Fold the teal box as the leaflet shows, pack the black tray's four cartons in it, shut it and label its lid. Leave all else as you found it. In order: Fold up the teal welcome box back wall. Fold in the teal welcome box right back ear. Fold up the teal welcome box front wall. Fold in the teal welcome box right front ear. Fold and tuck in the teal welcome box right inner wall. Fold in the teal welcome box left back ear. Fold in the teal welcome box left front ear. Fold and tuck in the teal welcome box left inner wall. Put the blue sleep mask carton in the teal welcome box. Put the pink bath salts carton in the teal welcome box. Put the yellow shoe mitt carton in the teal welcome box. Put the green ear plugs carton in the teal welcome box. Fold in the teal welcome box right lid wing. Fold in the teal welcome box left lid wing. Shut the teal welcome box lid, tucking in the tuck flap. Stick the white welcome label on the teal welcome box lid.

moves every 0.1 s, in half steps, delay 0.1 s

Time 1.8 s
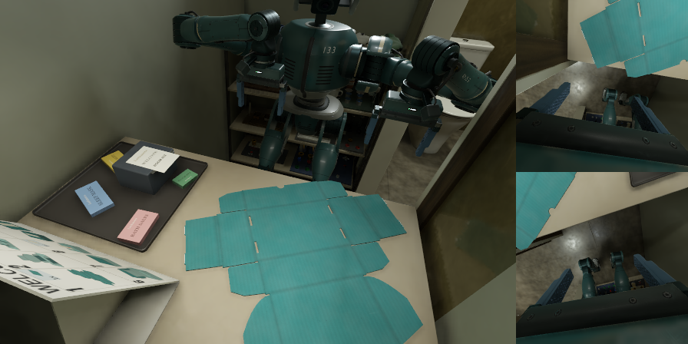C542 R503592425501600500407501537110e447555471 L585593383501600500407501536110e645571416

hold
R500496500 L500496500
R500486500e500486500 L500486500e500486500
R500472500e500470500 L500472500e500470500
R500458500e500460500 L500458500e500460500
R500450500e502456499 L500450500e498456499
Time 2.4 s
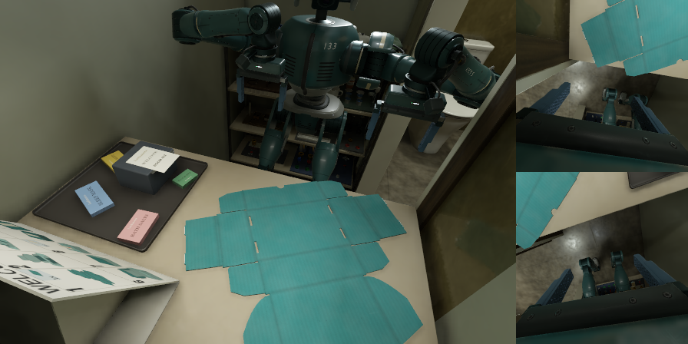C542 R503587425501600500407501537110e447552471 L585588383501600500407501536110e644567416

R500450500e502454499 L500450500e498456499
R500454500e500456500 L500454500e500456500
R500458500e500458500 L500458500e500456500
R500460500e500458500 L500460500e500458500
R500458500e500458500 L500458500e500458500
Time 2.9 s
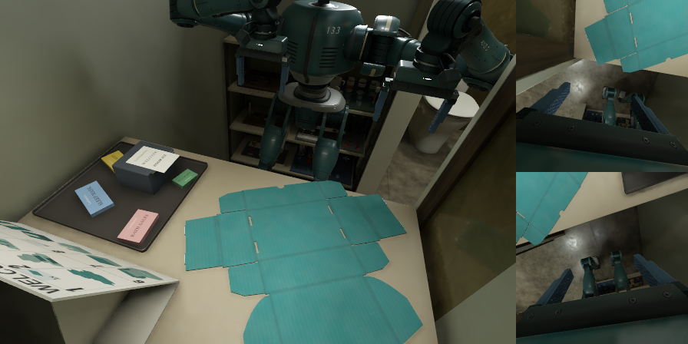C542 R503574425501600500407501537110e447539471 L585575383501600500407501536110e644555415

R500460500e500458500 L500460500e500458500
R500458500e500458500 L500458500e500458500
R500458500e500458500 L500460500e500460500
R500460500e500460500 L500460500e500460500
R500468500e498464501 L500466500e502462501
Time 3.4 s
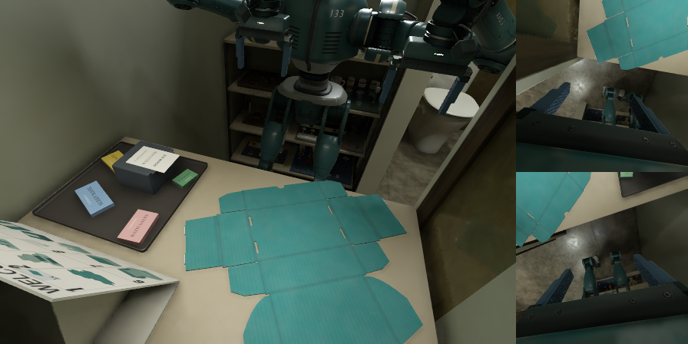C542 R503562425501600500407501537110e447526471 L585563383501600500407501536110e644542415

R500480500e498472501 L500478500e504470501
R500492500
hold
hold
hold
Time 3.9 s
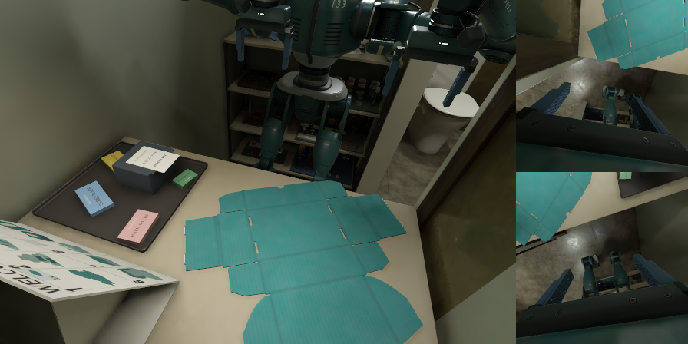C542 R503559425501600500407500537110e447522471 L585560383501600500407501536110e645538416

hold
hold
R504500499499502498500
R511502501500504494500
R519506501502508487500
R527506501505514480500
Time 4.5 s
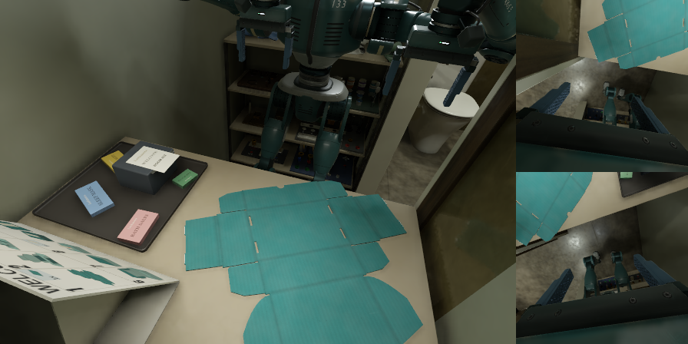C542 R504559425503600500408502538110e447522471 L585560383501600500407501536110e644538416

R533506499507518475500e492510502
R543504498508522471500e494508502
R552502500510528464500e494516500
R558498498515532458500e488524503
R561490495520538453500e492524500
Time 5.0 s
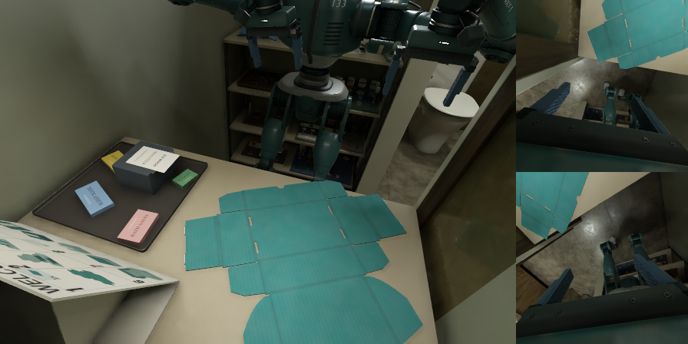C542 R515561425528596504420521556110e445526471 L585560383501600500407501536110e645538416

R566480489525544449500e490530501
R564470484532548445500e488532503
R560460477539552441500e487534506
R553448466547556439500e486536508
R541438455554558435500e489538505
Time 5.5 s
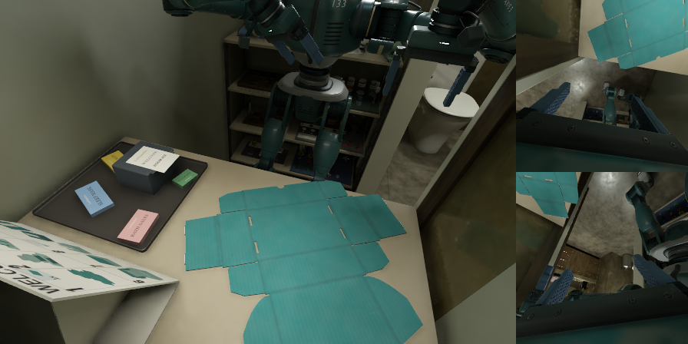C542 R533553420576565504472528592110e442536472 L585560383501600500407501536110e645538416

R525434441561560430500e488542508
R504432426569562428500e485546513
R479436412577562426500e485544513
R454448399583562420500e486544517
R428464387588562416500
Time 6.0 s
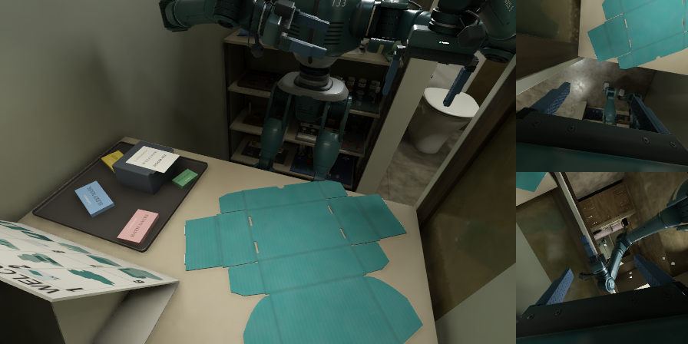C542 R534535400596509475527463589110e439547474 L585560383501600500407501536110e645538416

R402486383592560413500
R380516385592558409500
R363550392591558405500
R350582404591560403500
R343616424591560403500
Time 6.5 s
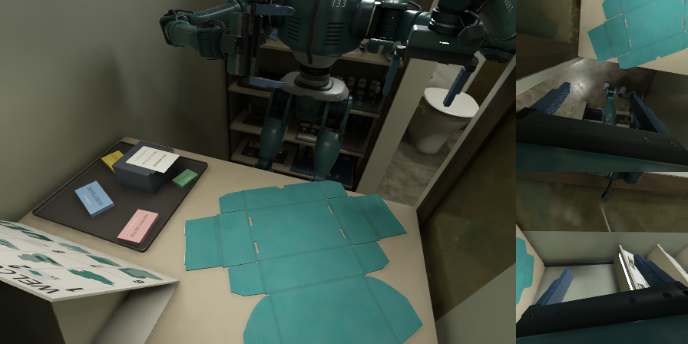C542 R503539370560484421490401513110e436559480 L585560383501600500407501536110e645538416

R344644449588562402500
R352662476583566405500e495536524
R367666501577568413500e497526518
R389650519570568424500e500516508
R415626529564564434500e503504497
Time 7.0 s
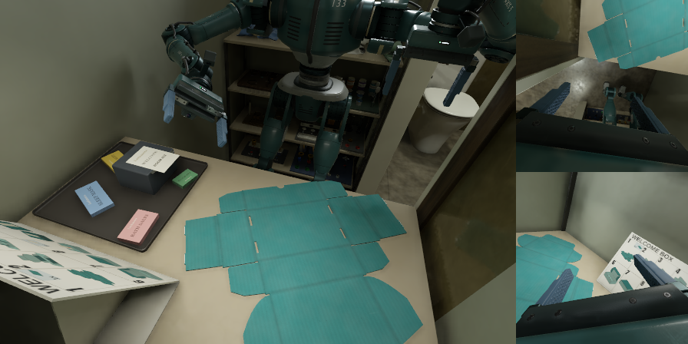C542 R463580362506528404412455482110e435567485 L585560383501600500407501536110e645538416

R439594532559560446500e508492483
R458566535554554457500e511482474
R467542537551548467500e513474471
R471528544549544474500e513472471
R471518550546542479500e510470476
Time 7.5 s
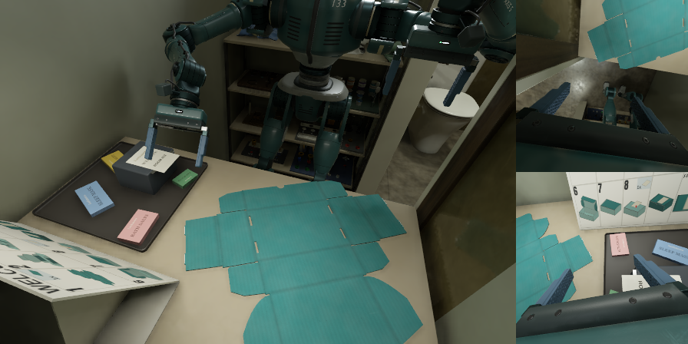C542 R449600371485574434402499521110e437562479 L585560383501600500407501536110e645538416

R468510555544540481500e507468481
R467502559543536482500e506470484
R472496560539532483500e503472489
R475490559535530486500
R479486556532526487500
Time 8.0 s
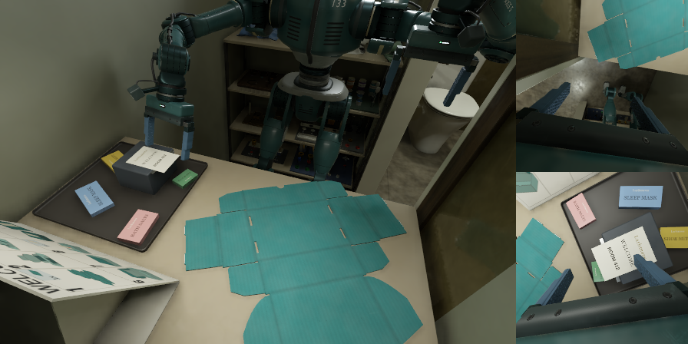C542 R443602386485594470414503551110e438556476 L585560383501600500407501536110e645538416

R483482549528522488500
R487484543526518488500e503480495
R493484535520516490500e501478496
R496486528517512493500
R496488522513508494500
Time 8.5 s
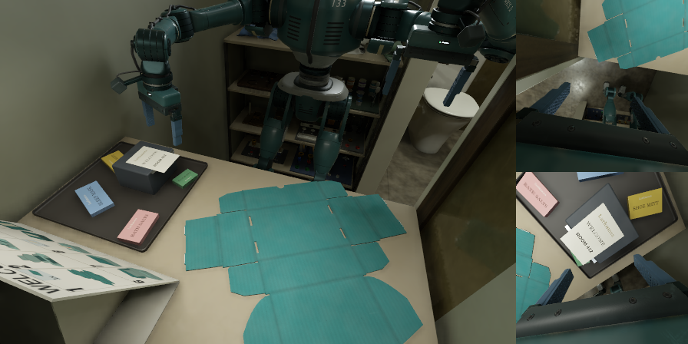C542 R439597399493600498427497568110e439550474 L585560383501600500407501536110e645538416

R498492515509506495500
R500496508
R501498502
hold
hold
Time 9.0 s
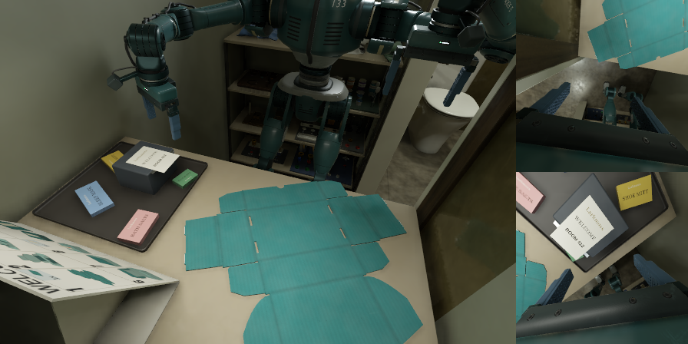C542 R438595402496600503429495570110e439550474 L585560383501600500407501536110e645538416

hold
L498502499
L488512495496498495500
L474528489493496490500
L458544485488494487500e458518477
L443556481480494483500e446532472
Re500500500 L425568484474494482500e430536468
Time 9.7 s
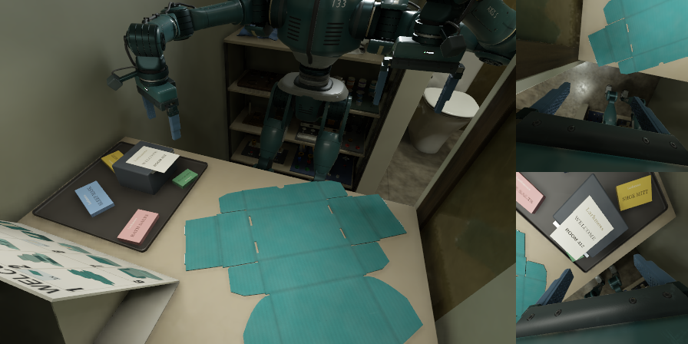C542 R438596402496600503429495570110e439550474 L578567380509599493406511532110e636541411

Re500500500 L407576489469494486500e419542471
L394582499466496491500e410554476
L381580511462500498500e406558483
L370574527460502505500e402564493
L367566542463504515500e401570503
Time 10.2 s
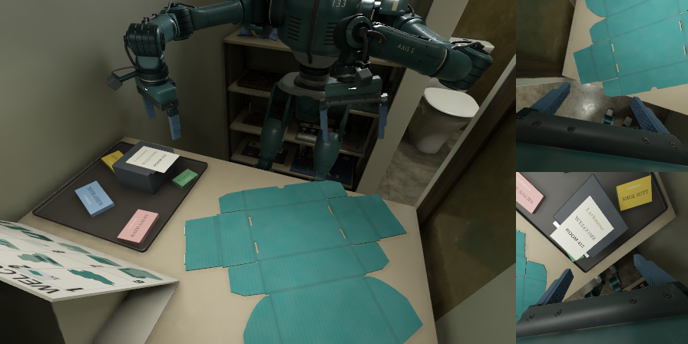C542 R438595402496600503429495570110e439550474 L550588380518591463406527522110e611556405

L367556557465506523500e406570514
L374542569470506527500e415566522
L388528574476508532500e427558527
L403516569482506530500e439548528
L425508559487504527500e453536524
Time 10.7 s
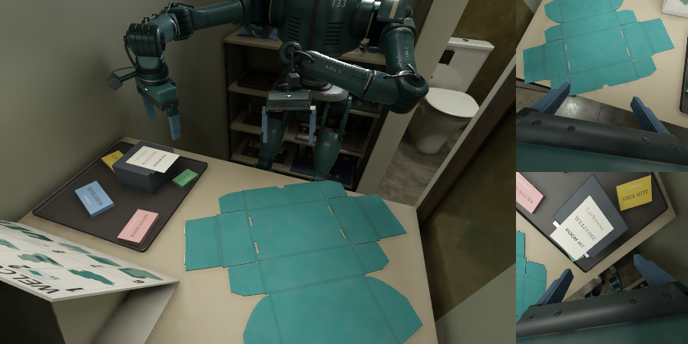C542 R438595402496600503429495570110e439550474 L516600397495579439403511521110e588572411

L449504546493504519500e468524518
L472500527497504511500e482516511
L488500510
hold
hold
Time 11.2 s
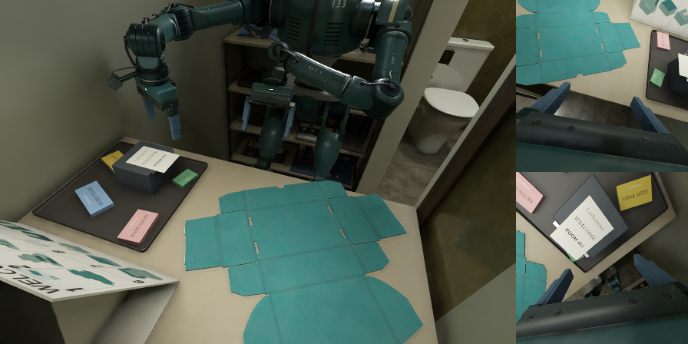C542 R438595402496600503429495570110e439550474 L506601406485575435403500523110e583576414

hold
B502499504
B508495515
B517490530
L499502498500500500500 B525486544
B532483556
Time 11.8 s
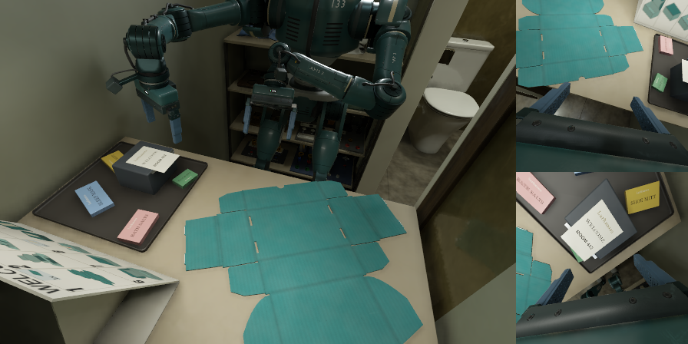C542 R440595395496600503426495567110e438550467 L508600401487574434402500519110e585576413

B537481565
B539480569
B539479569
B537480566
B533483559
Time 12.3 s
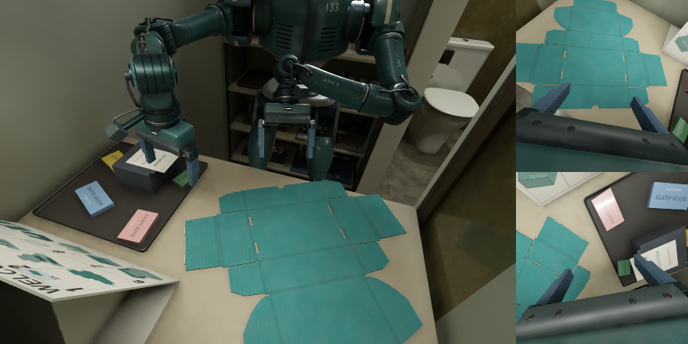C542 R457596354495600502412495547110e437550424 L521601377503574433400500495110e593576407

B527486548
B519489535
B510494520
hold
hold
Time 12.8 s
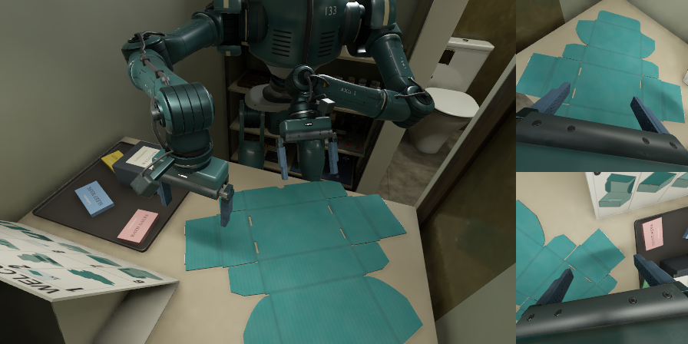C542 R473596330495600502406495532110e442550396 L533601363514575435402500479110e599576404

hold
hold
hold
hold
R498508501500500500484 L497516497500498500500
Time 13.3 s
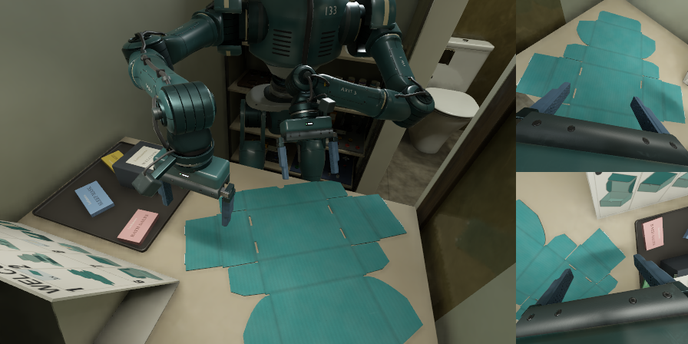C542 R473595331495600501406495532110e442550396 L533601364514574435402500479110e599576405

R498514501500500500468 L491532492500496500500
R498518501 L489538491500496500500
R498518501500500500462 L491536492500496500497
R496518501 L491536492500496500500
R496518499500500500464 L490536493500496500500
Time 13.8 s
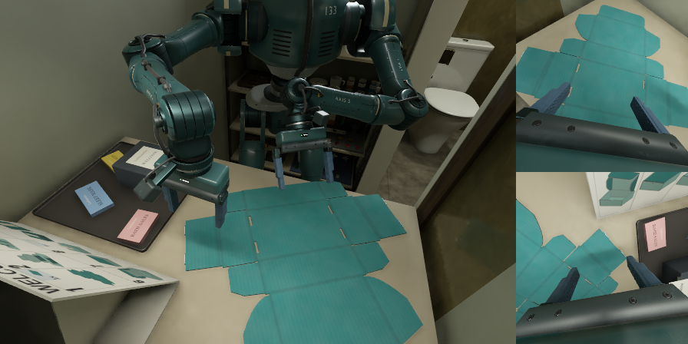C542 R473599331495600501406495532082e442551396 L531608362516574435403500476108e596579406

R498518499 L490538493500496500500
R498518501500500500466 L491536492500496500500
R498516501 L491536492500496500500
R496516501 L491534492500496500503e488506503
L494520495
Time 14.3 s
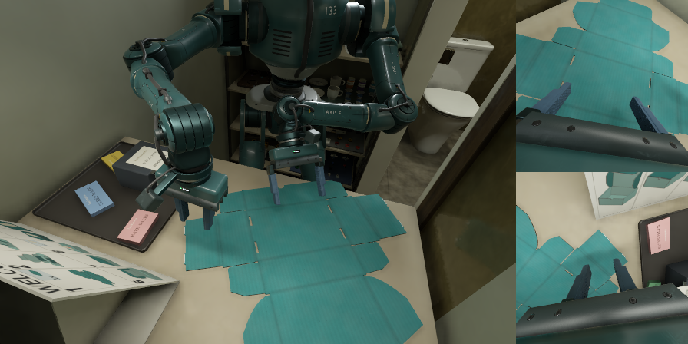C542 R472604331495600501406495533032e441554397 L528619359519574436404501471107e591583408

L498506499501500502497
hold
hold
hold
hold
L496522501
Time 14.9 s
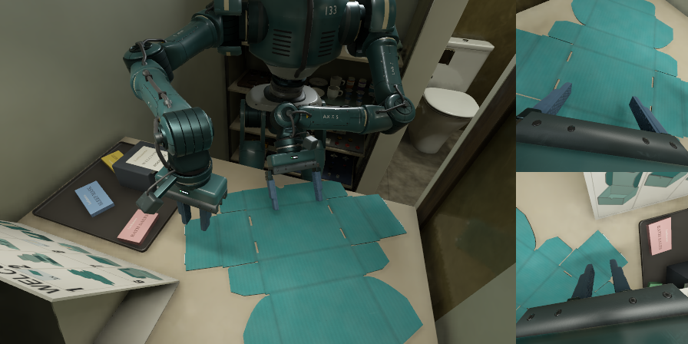C542 R472605331495600502406495533030e441554397 L528621359519575436404500471105e591584408

L492542502
L492544502
L498532501
L501520502
R499502498
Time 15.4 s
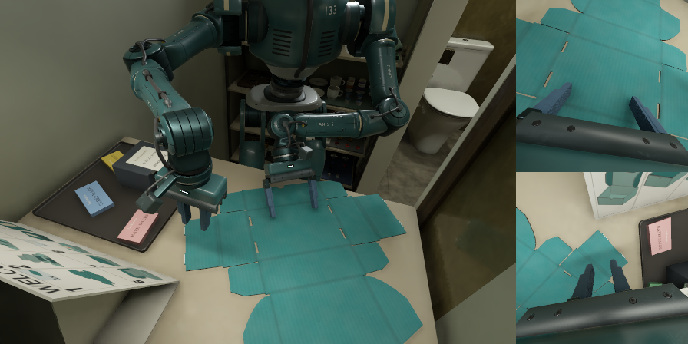C542 R472605331495600501406495533030e441554397 L526628359519574435404499471105e590587410

L502516501502500499500
hold
R500504500 L505516503504502499500
R499512498 L514516513504514501500
R498522499 L528518525504526501500e566500504
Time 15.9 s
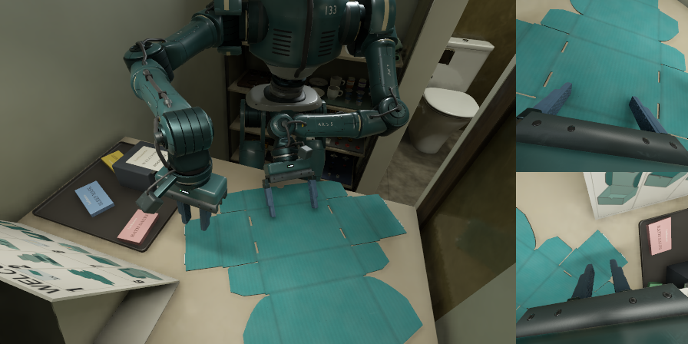C542 R472605331495600501406495532030e441554397 L526628359519573435404499471105e590587410

R498526501 L538518531504530499500
R498526501 L540518532504530499500
R498526501 L537520533504532501500
R496526501 L539520533504532499500
R496526499 L539520535504532499500
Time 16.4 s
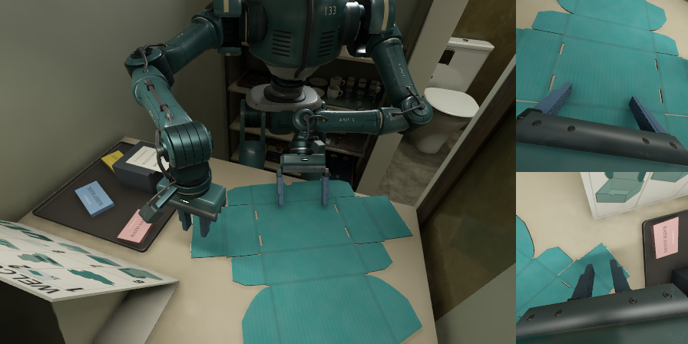C542 R471612331495600501406495533030e441557397 L533628366501573432400500498104e608586412

R498526499 L539520535506532500500
R498526501 L537522535508532498500e572478525
R498526501500502500500 L537522535508530498500e568476526
R498526501 L538522537508532498500e567476531
R498524501 L538522537508528498500e561478532
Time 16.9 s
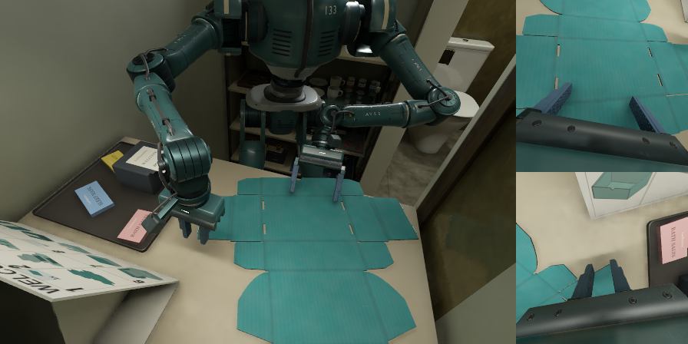C542 R470619331495600502406495533030e441560398 L541628373481572433404500528105e627581418

R498516501 L528522525508518498500
hold
L509522508
R501500498
L510522507506502498500
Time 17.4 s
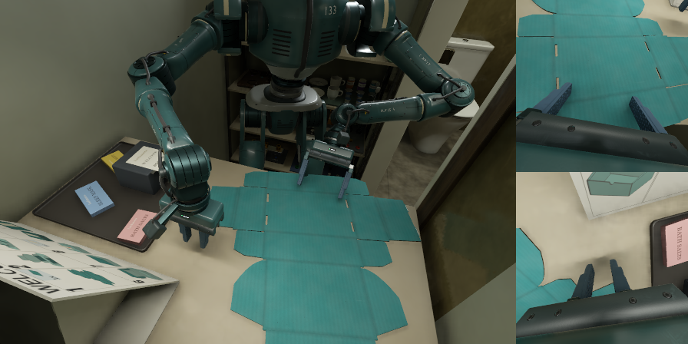C542 R469622332495600501406495533030e441562398 L545628378472572437409500541105e635577422

L517522508506512498500
L523522508507524496500
L529522506507530496500
L529522506507532496500
L531522506505530496500
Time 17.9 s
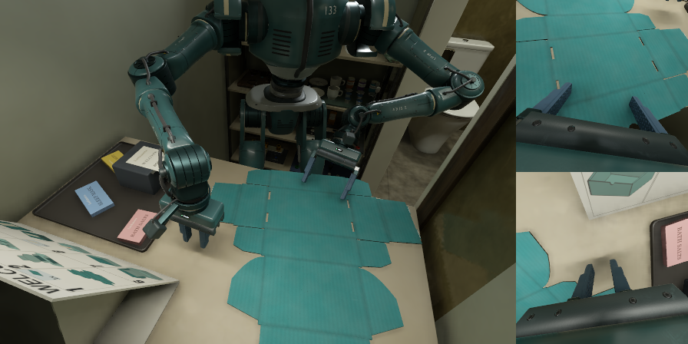C542 R469622332495600501406495533030e441562398 L548628379461572443418500557105e641573425

L528522504505528496500
L521520502505518496500
hold
L511520501
hold
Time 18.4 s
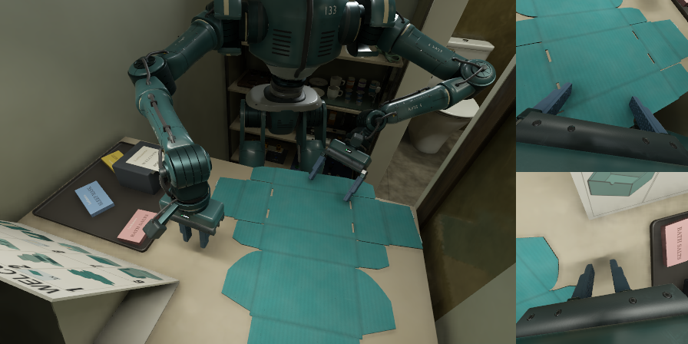C542 R469622332495600501406495533030e441562398 L551628380452573451429500570104e647567428

hold
hold
hold
R501502498
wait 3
L513520501505512496500e503480495
L516520499505522496500e507466494
L516522499503526497500e504460491
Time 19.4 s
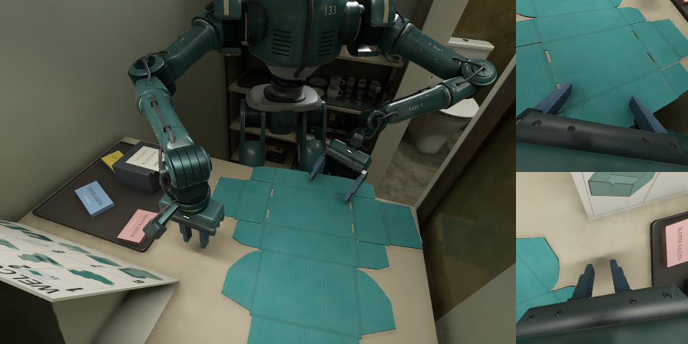C542 R469622331495600501406495533030e441562398 L552628380449573454433500574104e648563428

L516520499503526497500e501460489
R501502498 L514520498
hold
hold
hold
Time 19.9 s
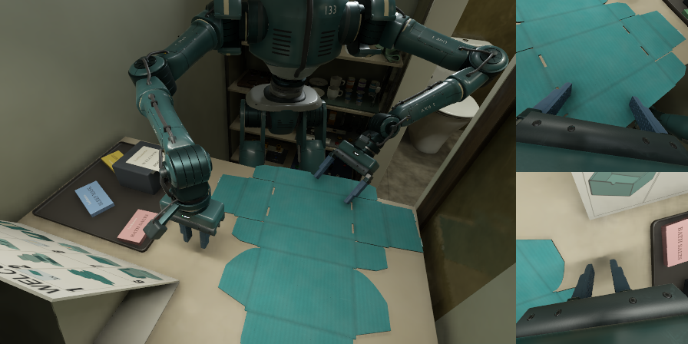C542 R470622331495600501406495533030e441562398 L554628380443573461444500583105e649558428

R513510482500494500500
R526518466502490499500 L508520500503502497500
R532522460502488499500
R528522461500488500500
R522522469499490502500 L506520498
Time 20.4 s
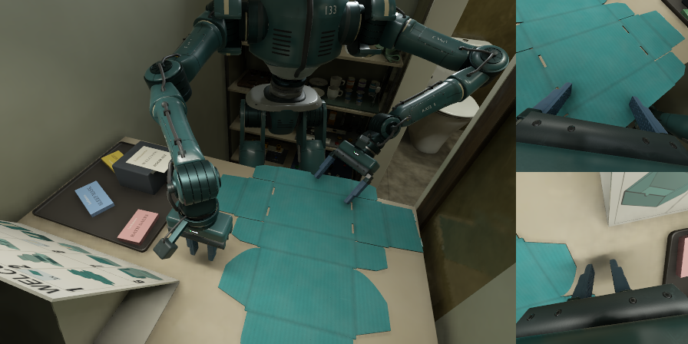C542 R475625325496600502404495527030e451563394 L554628380443572461444500583105e649557428

R516520477499492502500
R509520487500496500500
R505520494
R501514498
hold
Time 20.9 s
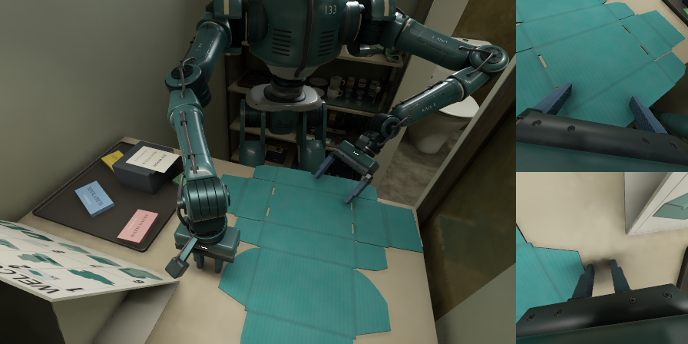C542 R477630321495600501403495522029e463564392 L554628380443572461444500583105e648557427

hold
L506502498505496496500
L501486496505486496500
L489484491503464497500
L479492485501440498500
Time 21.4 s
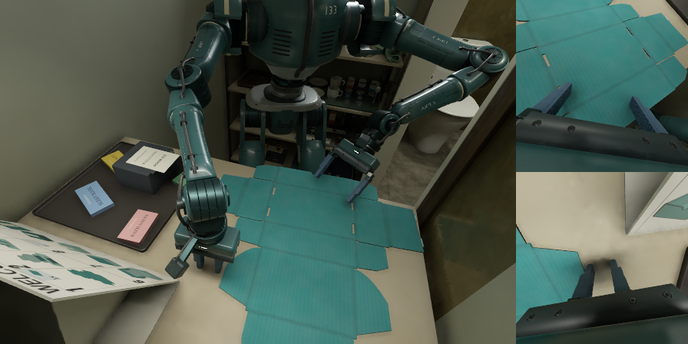C542 R477630321495600501403495522029e462564392 L553626379450574456434500575105e648560427

L476498480499426498500e446570465
L478498481500426500500
L482506487500440500500
L489518491500456500500
L494528493500476500500
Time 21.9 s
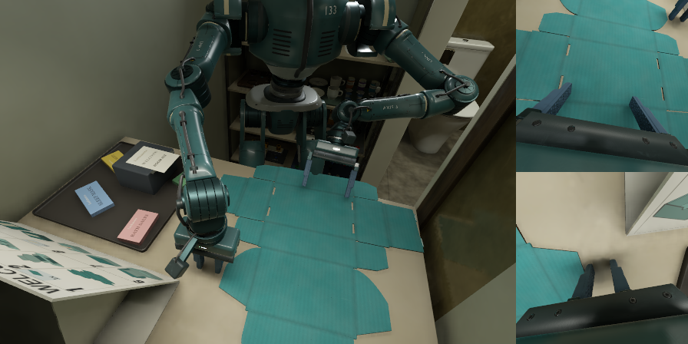C542 R477630321495600501403495522029e462564392 L548627375483574435403500525105e632577419

L497532497
L500528500502500499500
hold
hold
R515506494
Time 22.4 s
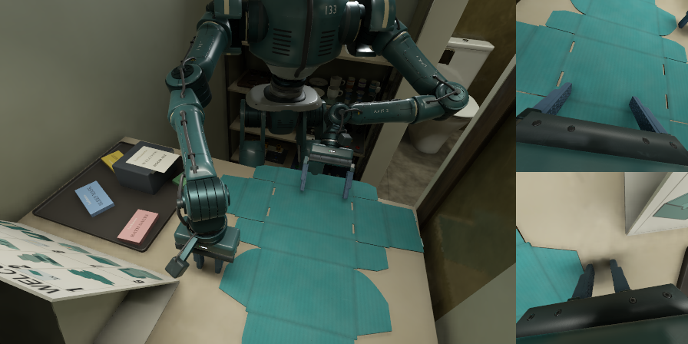C542 R477630321495600501403495522029e462564392 L548628375485573433402500522105e630579419

R528502490
R528502490
R515502496
R514498498 L501530502
R514492498
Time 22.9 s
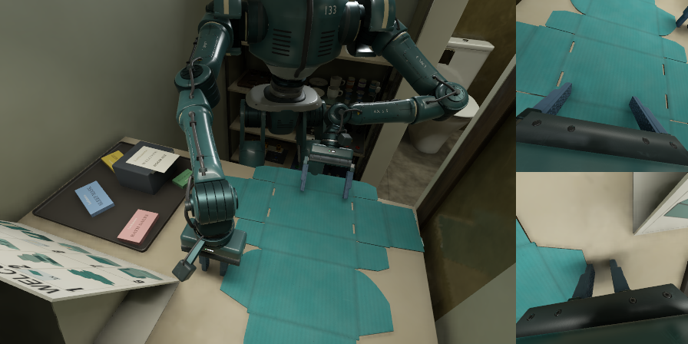C542 R480629320494600501403494523028e468563391 L548628375486572433402500521105e630579419

R516484498
R518480499
R520478498500498494500
R524476497499498488500
R528472496498498486500
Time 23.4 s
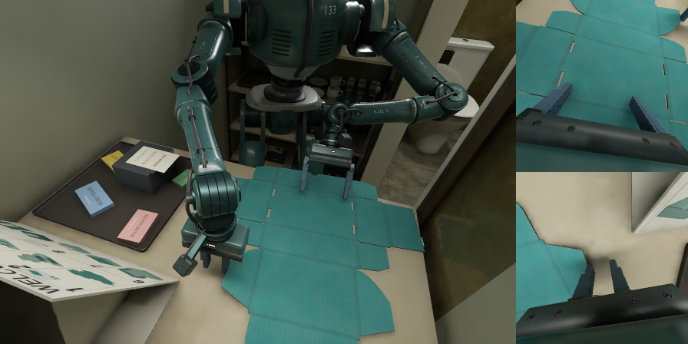C542 R482625319495600500403495523028e467561391 L548628375486572432402500520105e630579419

R534472496499498484500
R538476495499498482500
R538482495499498484514
R542486494500498492500
R544488494502498501529
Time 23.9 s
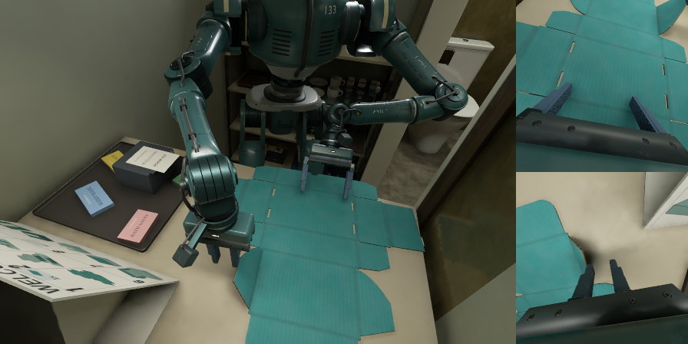C542 R489616317508600497403508522038e465558390 L548628375486572432402500520105e630579419

R536484496504500505500
R520476498502500508526
R504480499495500512500e487484499
R496494501489500513500
R494504502
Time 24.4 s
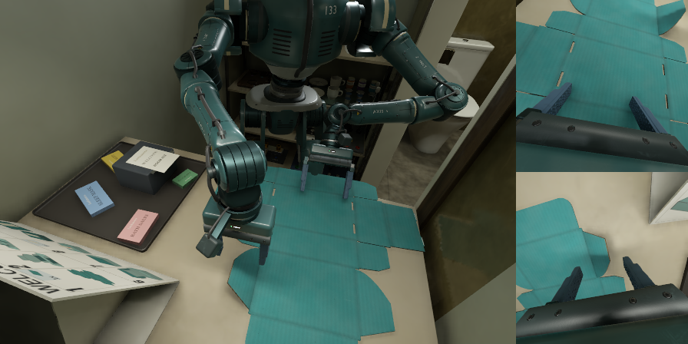C542 R494611317499600494403500522074e467555390 L548628375486572432402500520105e630579419

hold
hold
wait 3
R499504498
hold
hold
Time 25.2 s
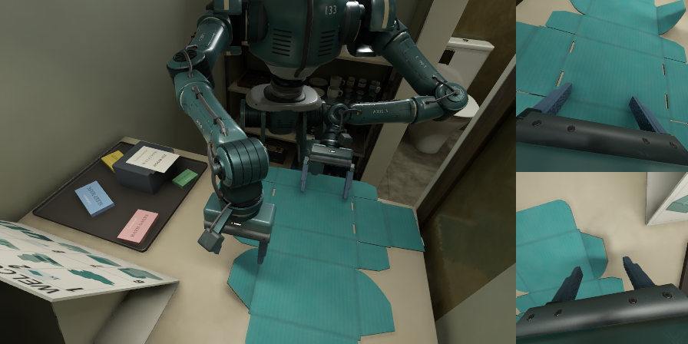C542 R493611318498600494403500522074e465555390 L548628375486572432402500520105e630579419

hold
R503528495500498500500
R504554493
R506566492500498500500
R508556491498498501484
R524522491494498502500
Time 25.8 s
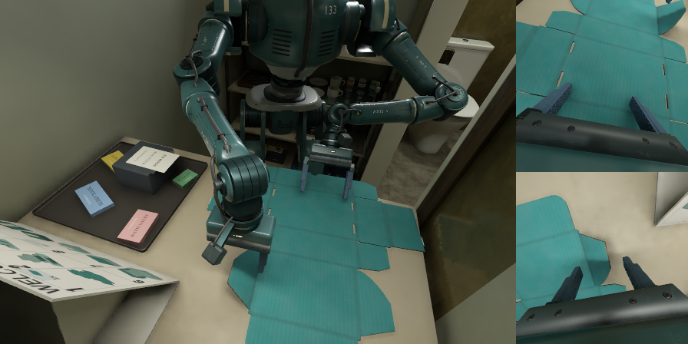C542 R494622317498600493402500521073e470560390 L548628375486572432402500520105e630579419

R540488488488500503469
R538482489488500501500
R529496494492500500472
R515510496494500502500
R508518498494498502478
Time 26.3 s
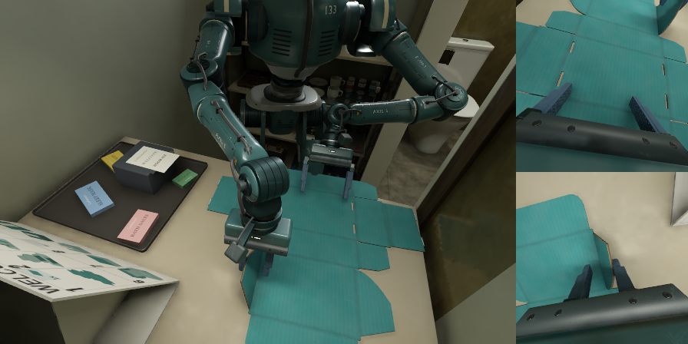C542 R502620315496599485402500521029e471560390 L548628375486572432402500520105e630579419

R502520499494500500500
R500514500496500499485
R499508498498500501500
R501504498498500501500
hold
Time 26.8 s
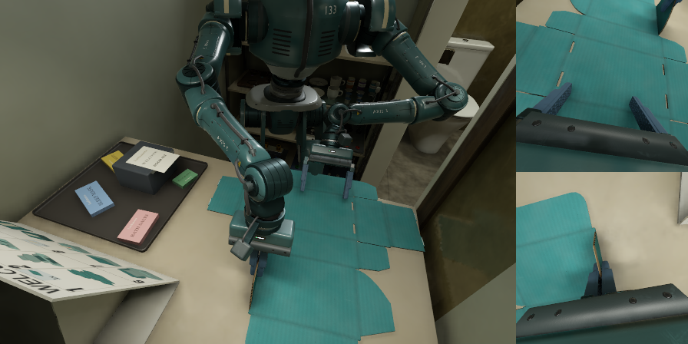C542 R502623315496598481402500521003e469562391 L548628375486572432402500520105e630579419

hold
R501484504488500503500
R503462512474500505500e431480505
R505444524469498507500e424474509
R509436537469498507500e434474511
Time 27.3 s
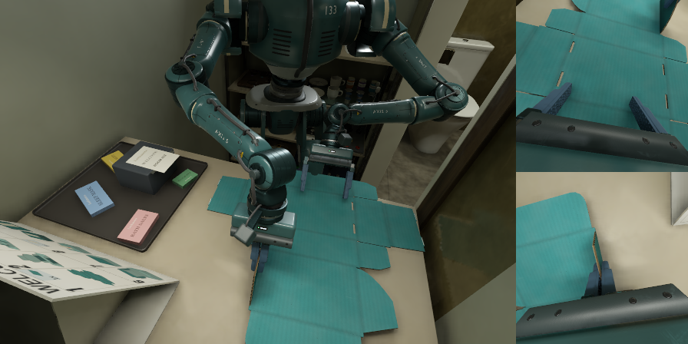C542 R503619316493595469402500521002e460560391 L548628375486572432402500520105e630579419

R515434554467498507500
R519438567466498506500
R523446579469496507500
R525456587471496506500
R526468590473498506500
